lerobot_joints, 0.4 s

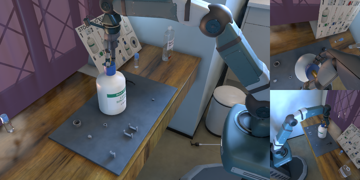R joints 0 34 61 85 70, 641 42 232, -21 56 -80, 28 -75 -60, 67, tips 15 6 124, 24 88 126, 7 88 125. Torso joints 466. Base. Camera 251 712 721, 30 -72 -63, -92 -38 0
{"j1.pos": -0.5, "j2.pos": 34.2, "j3.pos": 60.5, "j4.pos": 85.3, "j5.pos": 69.9, "grip.pos": 70, "thumb_x.pos": 14.9, "thumb_y.pos": 6.0, "thumb_z.pos": 124.4, "index_x.pos": 23.6, "index_y.pos": 88.1, "index_z.pos": 125.6, "middle_x.pos": 6.6, "middle_y.pos": 88.1, "middle_z.pos": 125.5, "t1.pos": 466.2, "forward.pos": 0.0, "left.pos": 0.0, "turn_left.pos": 0.0}

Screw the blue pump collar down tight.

{"j1.pos": -1.5, "j2.pos": 37.9, "j3.pos": 54.3, "j4.pos": 84.9, "j5.pos": 23.8, "grip.pos": 70, "thumb_x.pos": 15.0, "thumb_y.pos": 5.3, "thumb_z.pos": 124.4, "index_x.pos": 23.7, "index_y.pos": 87.8, "index_z.pos": 125.6, "middle_x.pos": 6.1, "middle_y.pos": 88.2, "middle_z.pos": 125.5, "t1.pos": 466.3, "forward.pos": -0.2, "left.pos": 0.0, "turn_left.pos": 0.0}
